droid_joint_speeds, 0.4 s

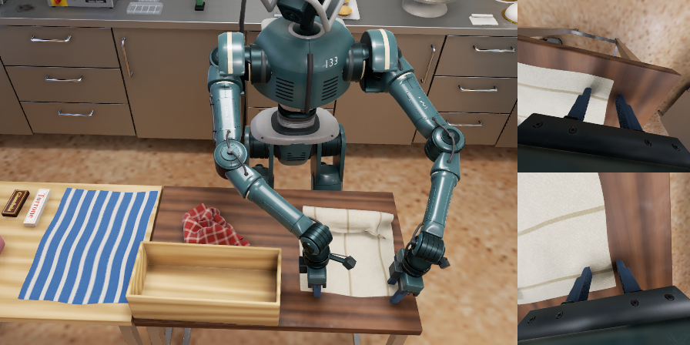R joints 72 2 -89 48 -100 74 -38, 558 1 17, 0 10 -100, 99 -11 -1, 45. L joints 73 26 -89 50 -87 73 -74, 586 207 16, -4 -18 -98, 99 -11 -2, 45. Torso joints 471. Base. Camera 1245 -200 1171, -69 4 -72, 5 100 1

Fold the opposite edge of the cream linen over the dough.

[-0.03, -0.05, -0.01, -0.09, 0.00, -0.03, -0.04, 0.59, -0.03, -0.04, 0.00, -0.07, 0.00, -0.02, -0.03, 0.59, 0.000, 0.000, 0.000, 0.000]
